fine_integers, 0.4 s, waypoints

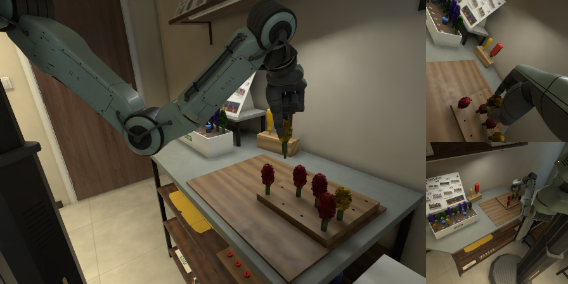R 221 -588 265, 1 -9 -100, 97 -24 3, 22, tips 19 27 149, 20 82 150, 8 54 76, -13 51 68. Base. Camera -368 -574 446, 89 27 -35, 26 -96 -8
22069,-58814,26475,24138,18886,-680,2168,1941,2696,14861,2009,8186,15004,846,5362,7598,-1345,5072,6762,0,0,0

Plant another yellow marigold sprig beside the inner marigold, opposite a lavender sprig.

32680,-48993,27151,24305,18497,-253,662,2028,3925,14571,2133,6956,14708,845,5313,7656,-1342,5047,6802,-10,4,-3
